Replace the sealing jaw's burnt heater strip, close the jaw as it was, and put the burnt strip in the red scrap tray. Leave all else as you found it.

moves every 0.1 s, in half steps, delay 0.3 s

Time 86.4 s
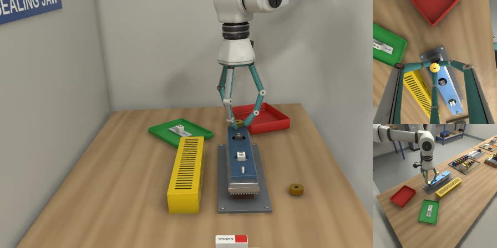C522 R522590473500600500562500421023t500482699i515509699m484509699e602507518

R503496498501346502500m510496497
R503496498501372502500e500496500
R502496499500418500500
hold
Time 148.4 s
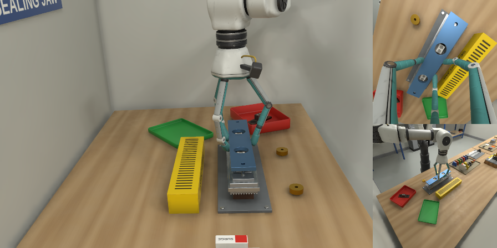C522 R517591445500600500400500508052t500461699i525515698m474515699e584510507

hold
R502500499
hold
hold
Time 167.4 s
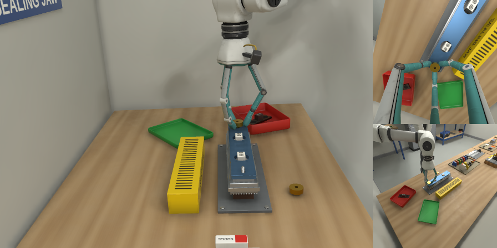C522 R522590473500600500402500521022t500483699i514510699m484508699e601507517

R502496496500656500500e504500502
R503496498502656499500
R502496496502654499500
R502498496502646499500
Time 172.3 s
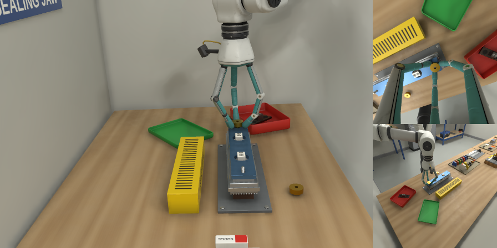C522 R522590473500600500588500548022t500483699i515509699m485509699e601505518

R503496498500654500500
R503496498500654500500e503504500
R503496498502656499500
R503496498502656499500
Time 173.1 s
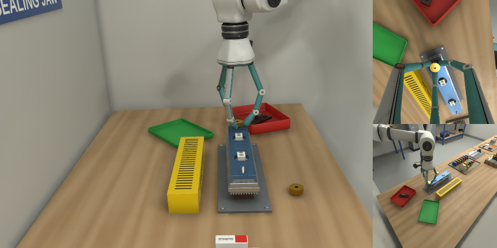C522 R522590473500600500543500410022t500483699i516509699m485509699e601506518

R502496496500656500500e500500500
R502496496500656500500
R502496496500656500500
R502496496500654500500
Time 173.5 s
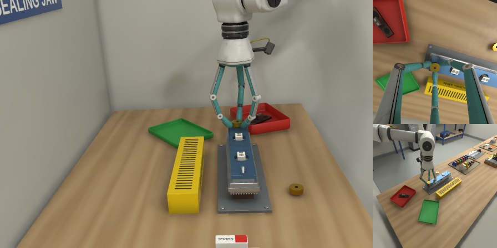C522 R522590473500600500458500409022t500483699i515509699m485509699e601507518

R502496496500654500500
R502496496500654500500e503504500
R500496497500656500500
R500496497500656500500
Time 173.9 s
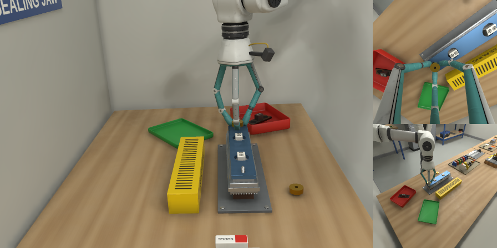C522 R522590473500600500403500476022t500483699i515509699m485509699e601507518

R500496497500656500500e504500502
R500496497500654500500
R500496497500654500500
R502496499500654500500
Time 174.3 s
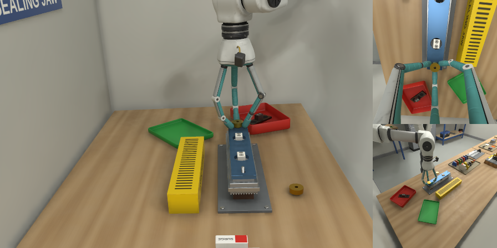C522 R522590473500600500421500561022t500483699i515509699m485509699e601508517

R502496499500656500500
R503496498502628499500e504500502
R503496498502582499500
hold
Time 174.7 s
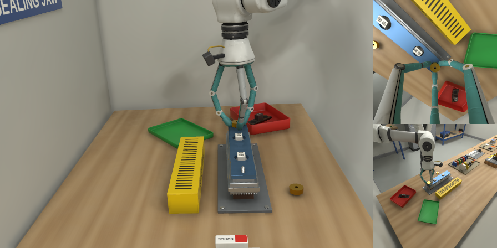C522 R522590473500600499497501600022t500483699i515509699m485509699e602509517

hold
hold
hold
hold
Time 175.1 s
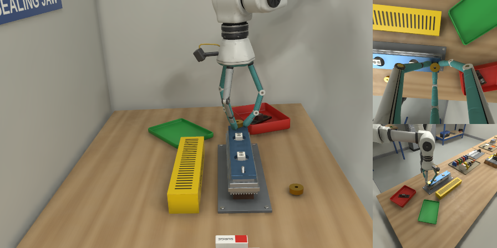C522 R522590473501600500551500586022t500483699i516509699m485509699e601509517

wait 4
R502496499501490502500t500505499i493496498m506496498
R502496499501474502500t500501500i500500501m500500501
R503496498500434500500t500499500i501500500m499501500
R503496498500394500500t500499500i502500500m499501500
R503496498500364500500t500498499i502501499m499501499
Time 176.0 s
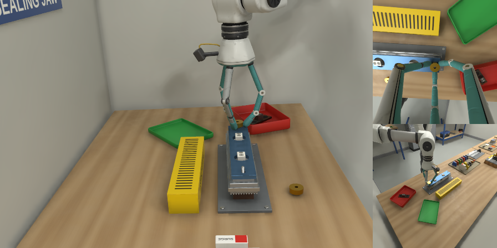C522 R522590473501600500552500585022t500483699i516509699m485508699e601509517

R502496499500352500500t500498499i502501499m498502499e500496500
R500496497500350500500t500496500i503502500m497502500
R500498497500348500500m497502500
R502498496500348500500e501492502
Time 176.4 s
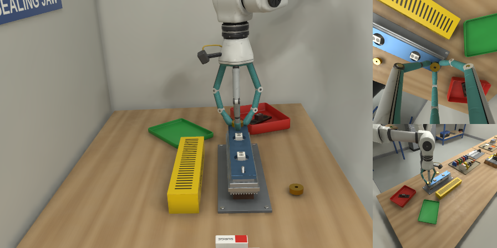C522 R522590473500600500504500600027t500480700i518510700m483509700e602509518

R503498498500348500500
R502496499500348500500
R500498497500348500500
R500498497500348500500e500496500
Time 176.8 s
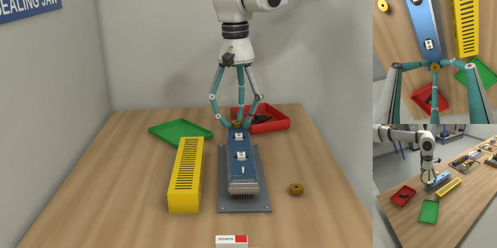C522 R522590473500600500426500567034t500476700i521512700m480511699e601508517

R502498496500348500500
R503496498500348500500
R503496498500348500500
R502498499500348500500e501492502
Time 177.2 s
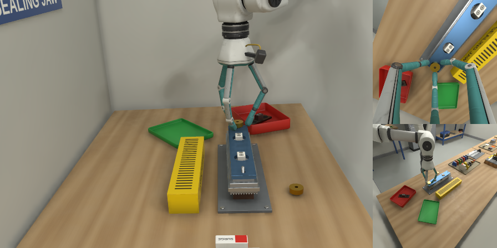C522 R522590473500600500401500486034t500476700i521512700m480512699e601507518

R502498499500346500500
R500498497500346500500
R502496496500348500500
R500496497501348502500
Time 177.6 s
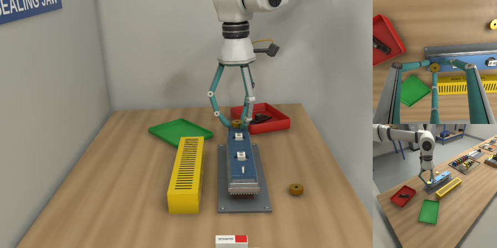C522 R522590473500600500447500415034t500476700i521512700m480512699e602507518

R502496499501348502500e504494502
R502498499501348502500
R503498498500348500500
R502498496500348500500
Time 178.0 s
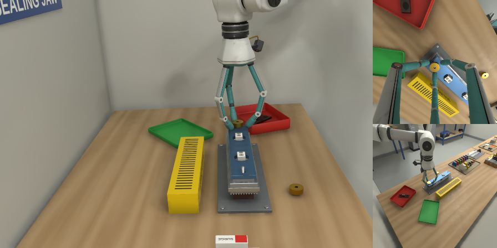C522 R522590473500600500531500405034t500476700i521512700m480512699e601506518

R503498498500348500500t500503500i497498500m502499500e500496500
R502498499500348500500t500505500i495497500m504498500
R502496499500356500500t500505500
R500496497500396500500t500505500i495497500m504498500
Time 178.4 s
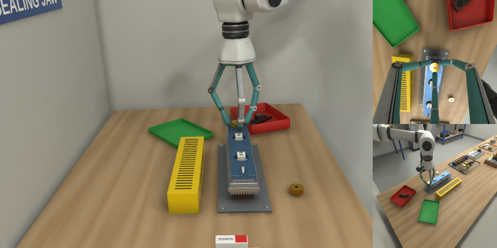C522 R522590473500600500593500463034t500476700i521512700m480512699e601505518

R502496496500442500500t500500499i495497500m504498500
Rt500499500i499500500m504497500
Rt500505499i495496498m505498499
Rt500510497i489493495m509495496
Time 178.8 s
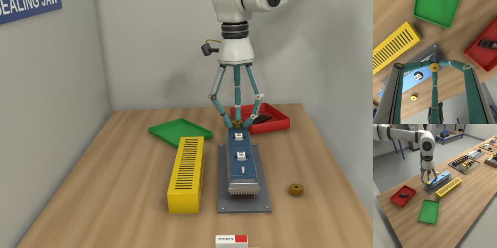C522 R522590473500600500591500542025t500481700i516509700m483510700e601505518

Rt500512497i486492495m512494495
Ri486492495m512493495
R502498499501508502500t500510497
R502498499501550502500e504496502
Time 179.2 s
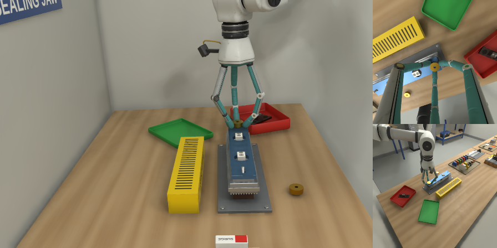C522 R522590473501600500586500550023t500481700i516509700m485508700e601505518

R502498499500598500500t500511497i486492495m513493496
R502496499500634500500m513492495
R502498499500650500500i485492494
R503498498500654500500e503506500
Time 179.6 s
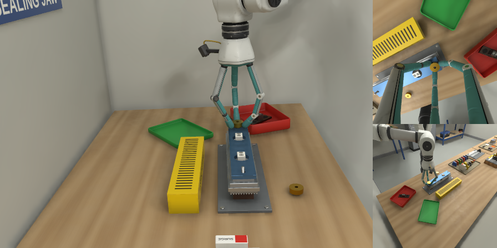C522 R522590473500600500590500544022t500482699i515509700m485509699e601505518

R503498498500654500500
R503496498500654500500
R503498498500654500500e500500500
R503498498500656500500
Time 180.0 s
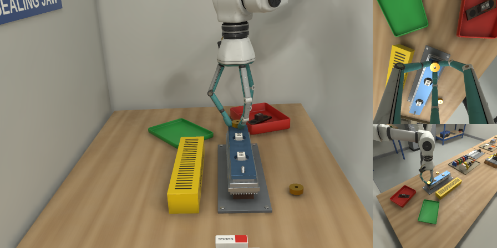C522 R522590473500600500594500466022t500482699i515509699m485509699e601505518

R503498498500656500500
R503496498500656500500
R502496499500654500500i486492495m513493495
R502498499500654500500e500500500
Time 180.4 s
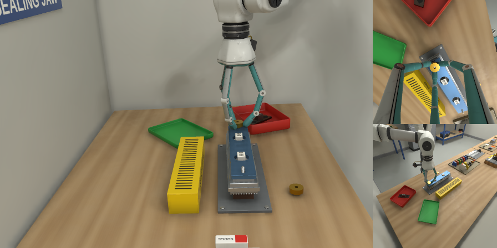C522 R522590473500600500533500406022t500482699i514509699m485508699e601506518

R503498498500654500500
R503496498500656500500
R503498498500656500500m514492495
R502498499500656500500
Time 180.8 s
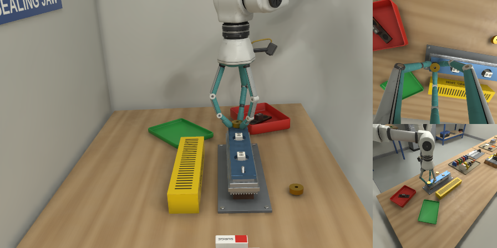C522 R522590473500600500457500410022t500483699i514510699m485509699e602507518

R500498497500654500500e500502500
R500498497500654500500
R500496497500654500500
R503496498500656500500
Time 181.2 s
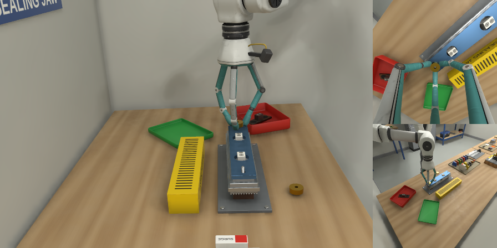C522 R522590473500600500401500487022t500483699i515510700m485510699e602507518

R503498498500656500500i485493495e503504500
R502498499500656500500
R502498499500654500500
R502498499501654502500
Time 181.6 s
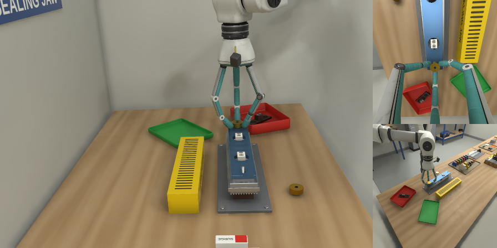C522 R522590473501600500428500569022t500483699i515510700m485509699e601508517

R502498499501646502500e504500502
R503496498500606500500i484493495
R502496499500558500500
hold
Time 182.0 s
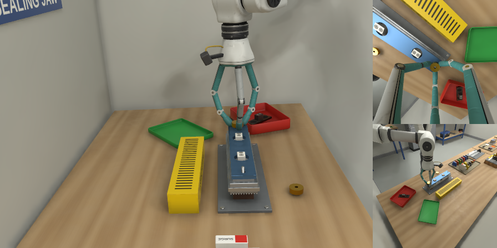C522 R522590473500600500508500600022t500483699i515510700m485509699e602509517

hold
hold
hold
R503498498500490500500t500506498i492496497m507496497
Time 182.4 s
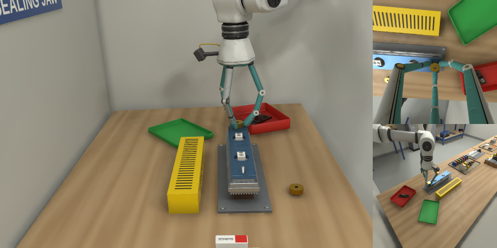C522 R522590473500600500552500586022t500483699i515510700m485509699e602509518

R503498498500474500500t500499500i500500501m501500500
R503498498500434500500i501500500m499501500
R503498498500394500500t500499500i502501500m499501500
R502498499500366500500t500498500m498502500
R500496497500354500500t500498500i502501500m498502500e500496500
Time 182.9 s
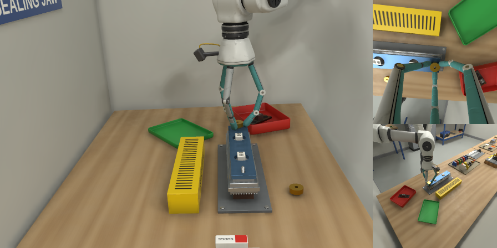C522 R522590473500600500548500588023t500482699i515511700m484509699e602509518

R500496497500350500500t500496500i505501500m497502500
R502496496500348500500i504501500m497501500
R502498496500348500500i502500500e501492502
R503498498500348500500
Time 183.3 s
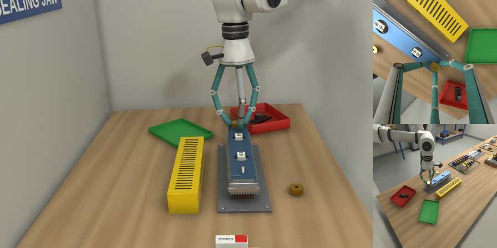C522 R522591473500600500494500600028t500480700i517512700m483510699e602509518

R500498497500348500500
R502498499500348500500
R500496497500348500500e504498502
R502496499500348500500
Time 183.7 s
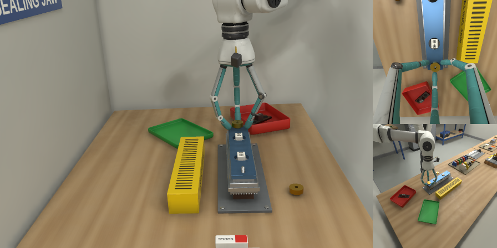C522 R522590473500600500414500550035t500476700i520513700m479512699e601507517

R502496496500348500500
R503498498500348500500e504494502
R502498496500350500500
R502498499500350500500
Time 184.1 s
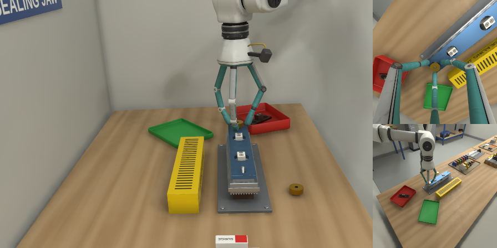C522 R522590473500600500406500466035t500476700i520513700m479512699e601507517

R503498498500348500500e500496500
R502498499500348500500
R502496499500348500500
R502496496500348500500t500503500i497497499m503499500e501492502
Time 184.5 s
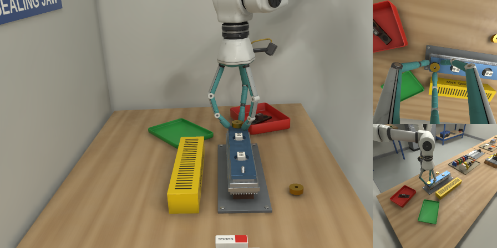C522 R522590473500600500465500406035t500476700i520513700m479512699e601506518

R502496496500348500500t500505500i495496499m504498500
R502498496500356500500t500505500m504498500
R502498499500398500500t500505500i496498500m504498500
R502498499500444500500t500500499i496498500m504498500
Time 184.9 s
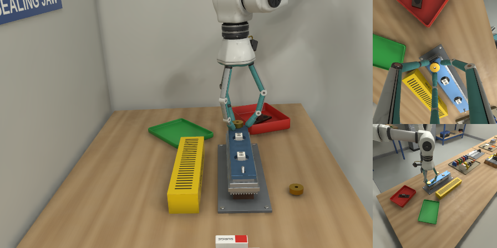C522 R522590473500600500550500413033t500477700i520512700m480511699e601506518

Rt500501500i499500500m501500500
Rt500506498i495496498m507497498
Rt500511497i491493496m512495496
Rt500513496i487491495m515492494
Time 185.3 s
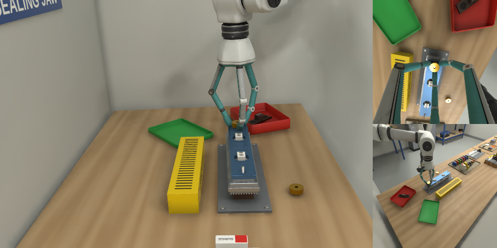C522 R522590473501600500592499461025t500481700i515510700m483509700e601505518

hold
R502496496501508502500t500511497
R502496496501550502500i488491495m514493495
R503496498501596502500
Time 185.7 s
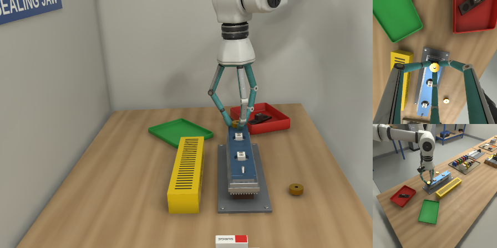C522 R522591473501600500593499463022t500482699i514509699m484509699e601505518

R502496499500634500500e504498502
R502496499500648500500
R502496499500654500500i486493495m512491495
R503496498500654500500
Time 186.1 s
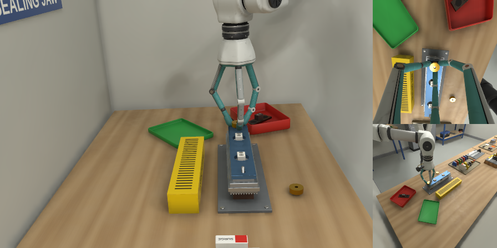C522 R522591473500600500583500444022t500482699i516508699m486510699e601506518

R503496498500654500500
R503496498500654500500e503504500
R503496498500656500500
R503496498500656500500t500510497i485493495m512490495
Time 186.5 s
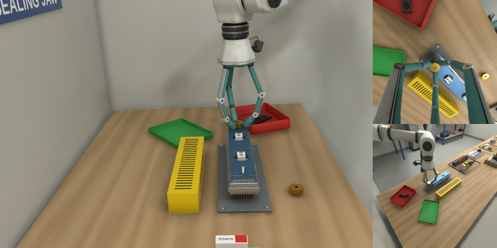C522 R522591473500600500511500401022t500482699i515508699m485510699e601506518

R503496498500656500500e504500502
R503496498500654500500
R503496498500654500500
R503496498500654500500
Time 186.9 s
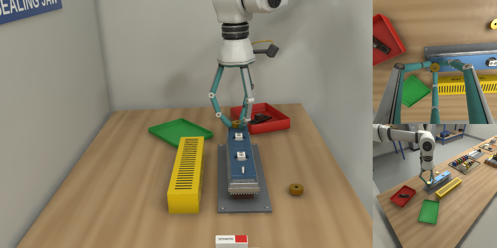C522 R522591473500600500430500429022t500483699i515508699m485510699e601507518

R503496498500654500500e503504500
R503496498500654500500
R503496498500656500500i485494494m511488495
R503496498500656500500
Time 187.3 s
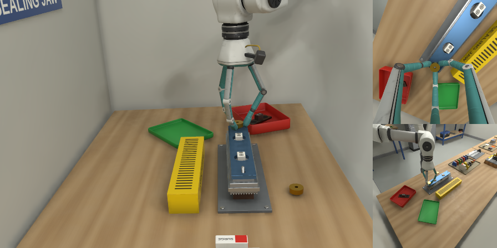C522 R522591473500600500400500510022t500483699i515508699m485510699e602508518

R502496499500656500500e500502500
R500496497502654499500i482498494m509486495
R502496499502654499500i480501495m507483495
R503496498500648500500i480506496m506480495
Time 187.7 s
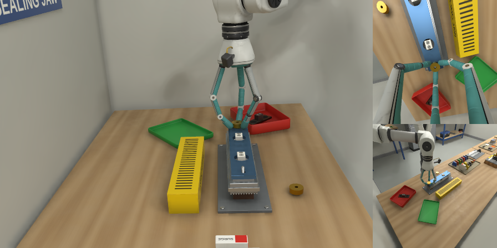C522 R522591473500600500445500583022t500483699i517506699m487511699e602508518

R504496499500606500500
R505498496500558500500
R504498499
hold
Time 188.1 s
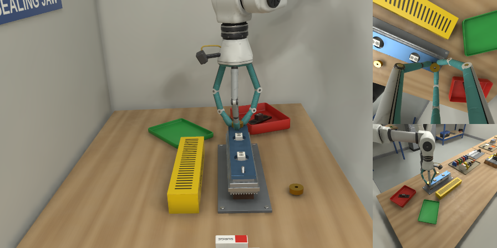C522 R522590473500600500529500596022t500483699i516503698m487513699e601509517

Rm511487495
Ri482498494m514497496
R504494499t500504499i491499497m507499498
R504486499t500499500i500499500m500499500
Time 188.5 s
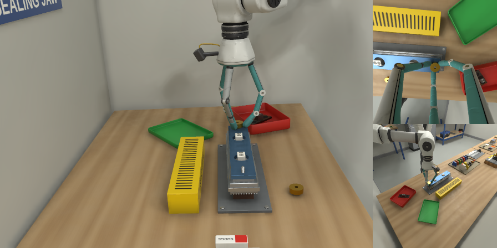C522 R522590472500600499551500586022t500483699i516509699m483502699e602510517

R505474496500488500500i501500500m499500500e501486502
R506458488501466502500t500499500i500501500m498500500e501482502
R513456470500432500500t500499500i501501500m498501500e498480501
R520464453500400500500t500495500i503503500m496504500e493490498
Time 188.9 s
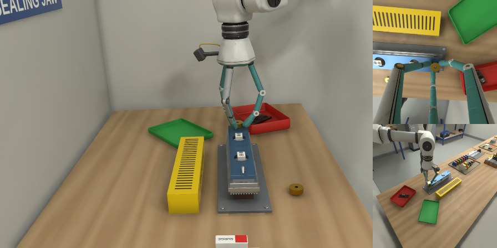C522 R522590472500600500552500586023t500482699i517509700m483503699e602510518

R526478441500378500500t500495500i504503500m497507500e489492496
R528486434500366500500t500496501i503502500m498507501
R530494430500364500500m499505501
R530498430500362500500t500499500
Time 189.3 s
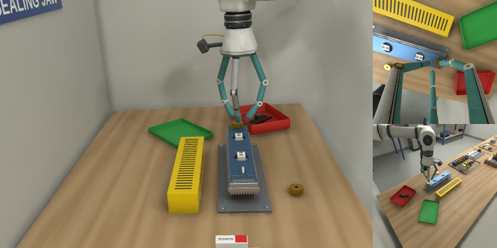C522 R524584469500600500523500597028t500480699i518511700m480504699e601507518

R530500430500362500500m500502500
R530502433500362500500e484502492
R531504432500362500500e480498490
R530508433500364500500e480498490
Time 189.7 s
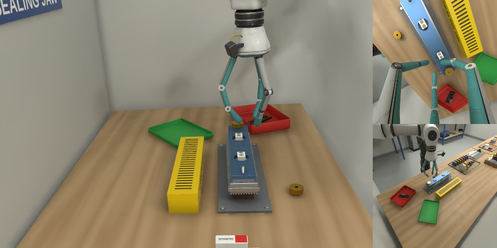C522 R528583458500600500448500585036t500476700i521513700m478511700e599507516

R530512433499364498500
R530514433499364498500
R530520433500362500500
R528524434500362500500e472510483
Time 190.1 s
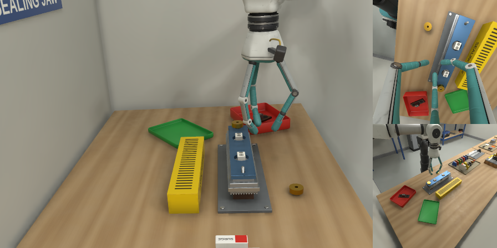C522 R533584448500600500403500522037t500475699i521513700m478512700e595507514

R528526437500362500500e471510482
R526528438500362500500e471508482
R526534441500362500500e473514480
R527538442500362500500e472514479
